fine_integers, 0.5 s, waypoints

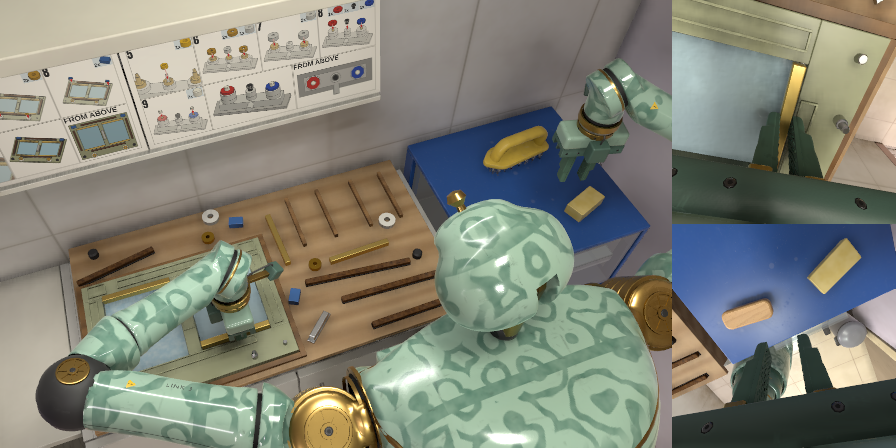R 399 -366 1060, 0 0 -100, -25 -97 0, 28. L 392 300 891, 0 1 -100, -100 0 0, 11. Base. Camera -158 325 1938, 55 -21 -81, -35 -94 1
39949,-36622,105957,31161,-3956,39,2828,39183,29959,89062,-22197,22152,101,1071,0,0,0

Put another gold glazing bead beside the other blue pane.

39940,-36630,105900,31162,-3959,40,2828,38960,29942,89109,-22199,22154,98,2071,-13,24,4
